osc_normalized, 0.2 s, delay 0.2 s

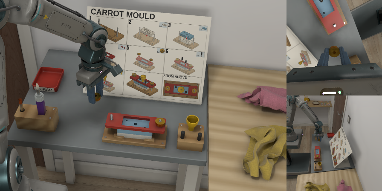R 442 -135 124, 0 0 -100, -94 34 0, 29. Base. Camera -459 -434 982, 73 12 -67, 19 -98 3

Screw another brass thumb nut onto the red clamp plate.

[-0.050, -0.116, 0.021, -0.009, -0.004, 0.412, 0.99, 0.000, 0.000, 0.000]
